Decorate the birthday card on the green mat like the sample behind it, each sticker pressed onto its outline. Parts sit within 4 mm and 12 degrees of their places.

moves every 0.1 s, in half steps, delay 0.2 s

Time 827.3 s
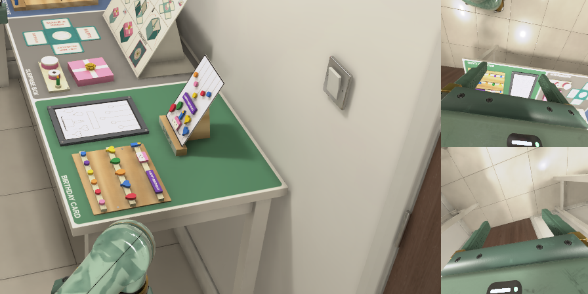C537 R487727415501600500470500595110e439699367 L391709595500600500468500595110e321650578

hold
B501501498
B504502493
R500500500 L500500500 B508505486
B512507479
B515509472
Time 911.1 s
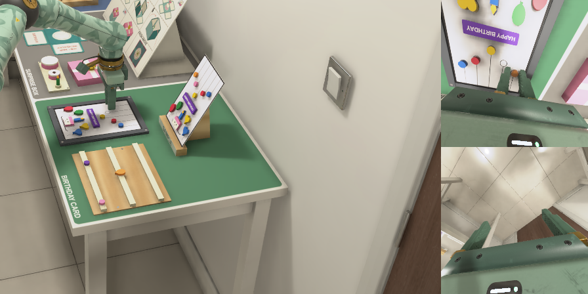C537 R485727376500600500514500599110e421699355 L451778659499600500462500593019e403689616

L508472423500486500500
L510478403498484501500
L510482392498486501500
L509488390498486501500
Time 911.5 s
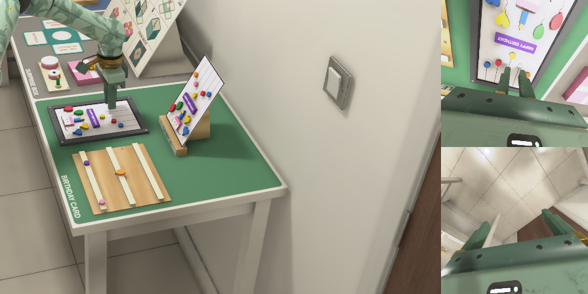C537 R485727376500600499514500599110e421699355 L452771647500600500454500589019e400679614

L509492390500486500500
L508494389499486498500
L509496387497484500500
L509496390498484501500
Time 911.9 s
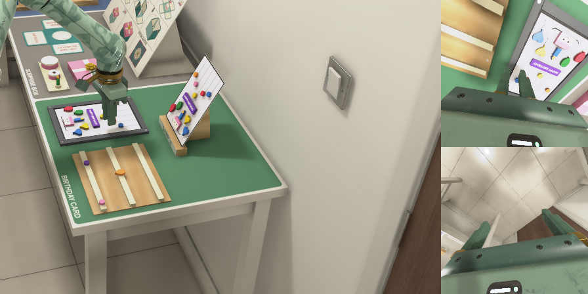C537 R485727376500600499514500599110e421699355 L455769624500600501445499584019e401668609

L509498390498486501500
L509500390497486500500
L509502390497486500500e556472463
L509502390499486498500e562474458
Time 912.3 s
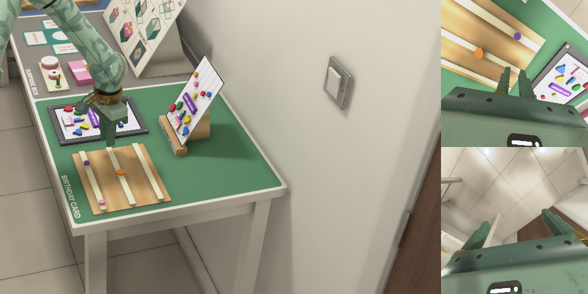C537 R485727376500600499514500599110e421699355 L457768600500600501436499577019e408660603

L511504389500486500500e555492472
L510504392498484501500e548512488
L510504403497484500500e546514490
L509504414497486500500e543516489
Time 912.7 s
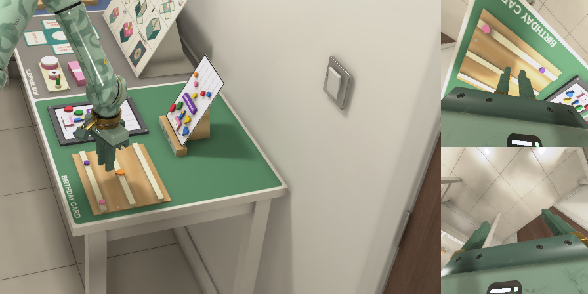C537 R485727376500600500514500599110e421699355 L460769577500600501428499570019e420655596

L504506431499488498500e536520496
L504504449499490498500e525522502
L504502473e512516505
Le503506503
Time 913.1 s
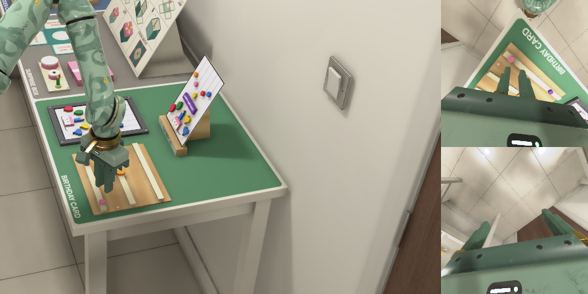C537 R485727376500600500514500599110e421699355 L461770560500600501422499562019e430659593

hold
L500498500
L500500500500498500506
L496510495
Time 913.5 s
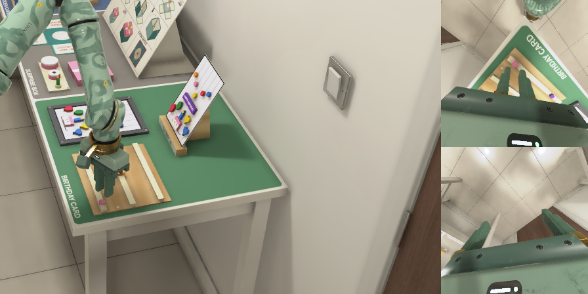C537 R485727376500600500514500599110e421699355 L462770558500600500421500561019e431660593

L495522491
L494526490
L495522494499500498500
L497516497
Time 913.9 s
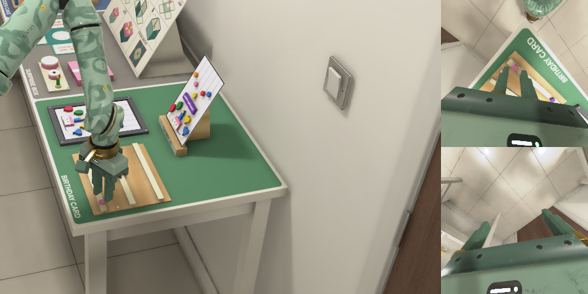C537 R485727376500600500514500599110e421699355 L461774557500600500420499560025e434661592

L497510500
L500504500
hold
hold
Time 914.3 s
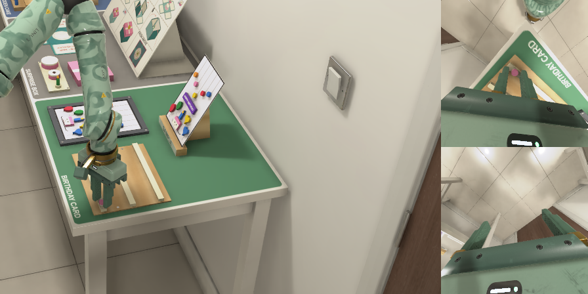C537 R485727376500600500514500599110e421699355 L461777556500600500420500561025e437664592

hold
L498500501500500500485
hold
hold
hold
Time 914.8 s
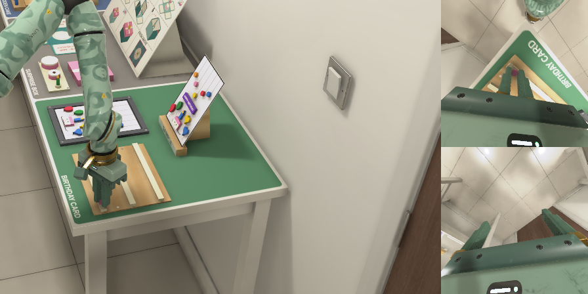C537 R485727376500600500514500599110e421699355 L461777556500600500420500561013e437664592

L500492500500500500496
L500478500
L498470513
L494472534
L494478560
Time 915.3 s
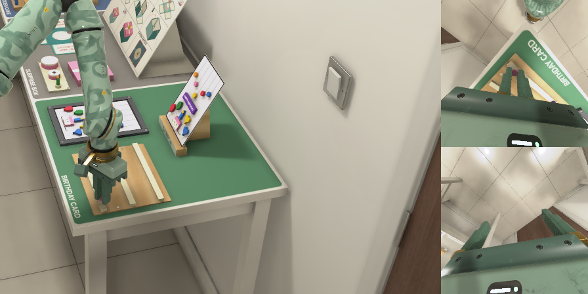C537 R485727376500600500514500599110e421699355 L461774556500600500420500561013e436662592

L491482586
L489488598
L487494603
L490498606
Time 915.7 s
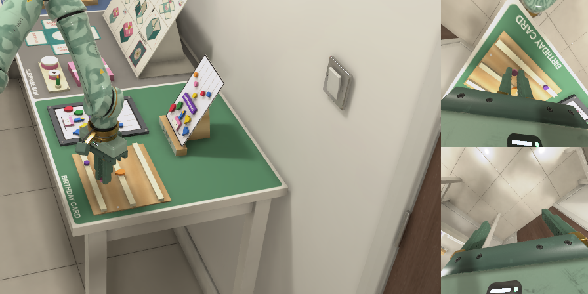C537 R485727376500600500514500599110e421699355 L459770571500600499420501561013e422661599

L490498606
L490500606
L490502606503500500500
L490504606
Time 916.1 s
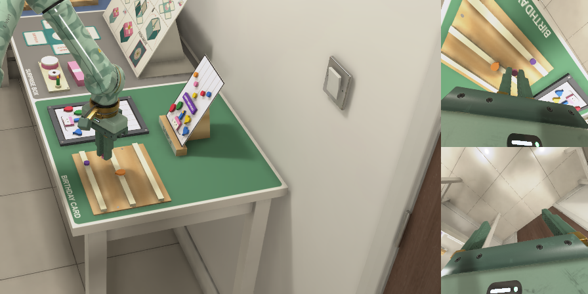C537 R485727376500600500514500599110e421699355 L456769592500600499420501561013e408662604

L490504606
L490504606
L490504606
L488506604
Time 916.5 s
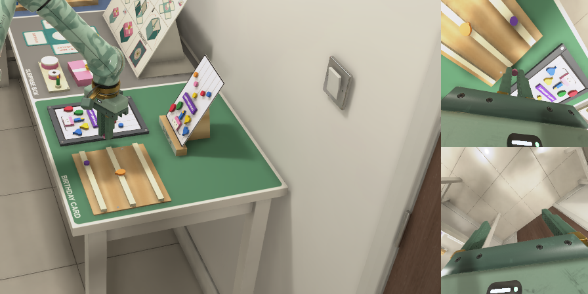C537 R485727376500600500514500599110e421699355 L454770614500600499421500561013e401666608

L488508604
L487508600
L490508590502500499500
L492506575
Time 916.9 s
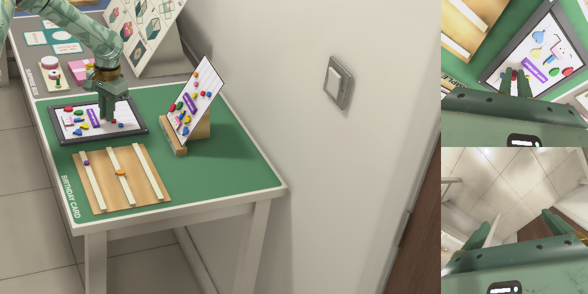C537 R485727376500600500514500599110e421699355 L451772636500600499421500561013e399673611

L494504558
L496502535
L497500515
hold
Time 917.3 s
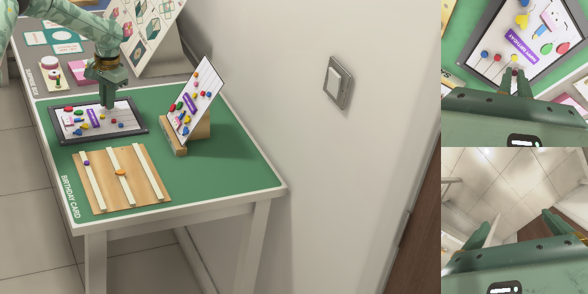C537 R485727376500600500514500599110e421699355 L450773651500600499421501561013e400680614

hold
hold
L500508500
L500518500
L500522500
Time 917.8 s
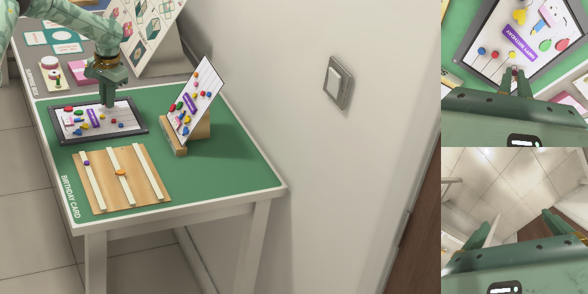C537 R485727376500600500514500599110e421699355 L449773652500600500421500561013e400681614

L500518500
L500514500
L500512500
L500510500
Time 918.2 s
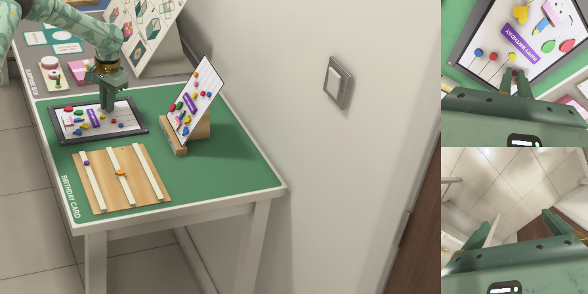C537 R485727376500600500514500599110e421699355 L450777652500600500421500561013e401684615

L500512500
hold
hold
L499510498
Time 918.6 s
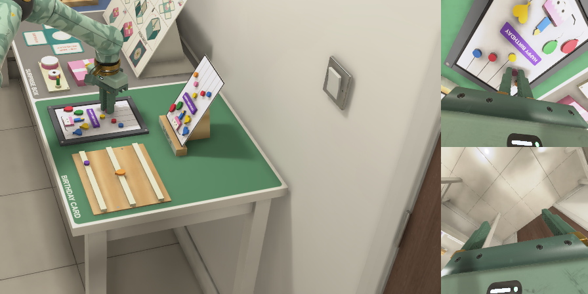C537 R485727376500600500514500599110e421699355 L450779652500600500421500561013e401684615

hold
L499510498500500500510
L499508498500500500506
hold
L500506500
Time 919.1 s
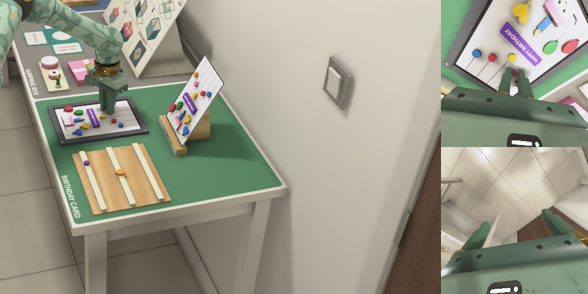C537 R485727376500600500514500599110e421699355 L450779652500600500421500561023e401684615

L500502500
L500488500
L500474500
L500474500
hold
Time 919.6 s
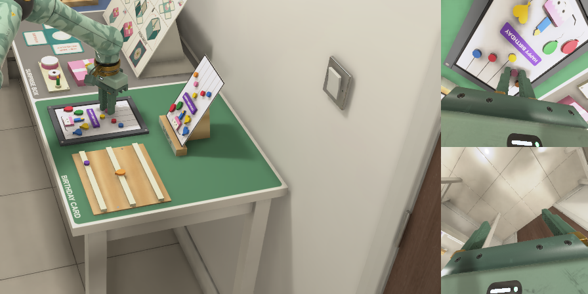C537 R485727376500600500514500599110e421699355 L450778652500600500421500561019e401684615

hold
hold
hold
hold
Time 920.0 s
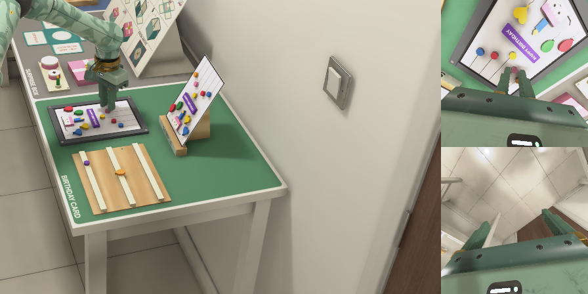C537 R485727376500600500514500599110e421699355 L450776652500600500421500561019e400682615

L496478498500512500540
L493452495500526500540
L483432486500530500540
L472424476500530500540
L464424470500530500537
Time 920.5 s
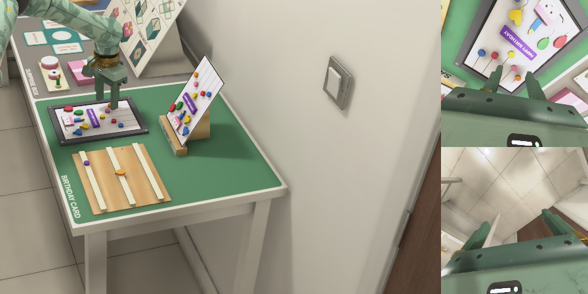C537 R485727376500600500514500599110e421699355 L449771651500600500426500568059e398679614

L457428465500528500500
L452430462498528501500
L454434461498528501500
L465444472500528503500
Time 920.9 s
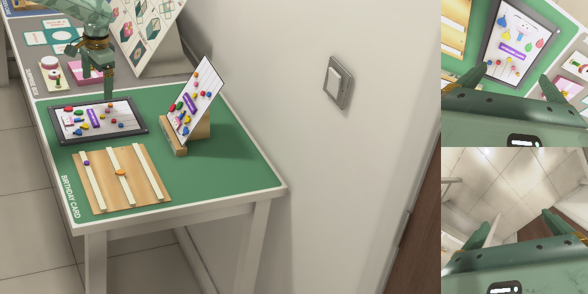C537 R485727376500600500514500599110e421699355 L442755645501600501443500582110e388668609

L479456484500524500500e463492487
L491476492498514501500e476504497
Le493504501
hold
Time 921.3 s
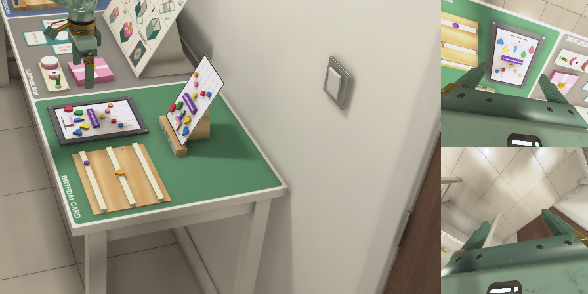C537 R485727376500600500514500599110e421699355 L435743639500600501460500592110e378661603

L500500500500500500500
hold
hold
hold
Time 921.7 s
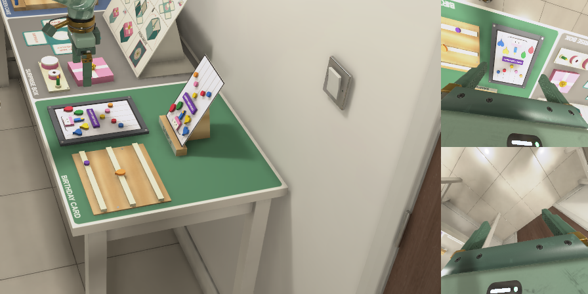C537 R485727376500600500514500599110e421699355 L435742639500600500462500593110e377662603

hold
hold
hold
hold
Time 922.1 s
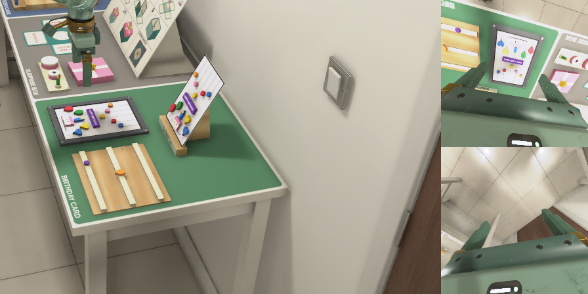C537 R485727376500600500514500599110e421699355 L435742639500600500462500593110e377662603

hold
hold
hold
hold
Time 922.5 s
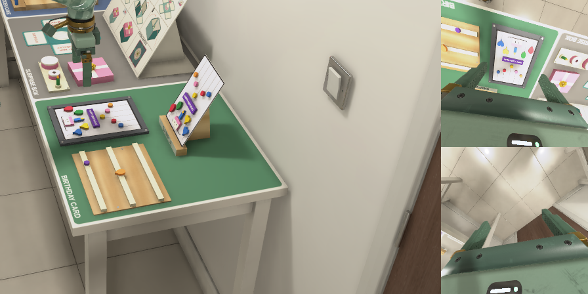C537 R485727376500600500514500599110e421699355 L435742639500600500462500593110e377662603

done
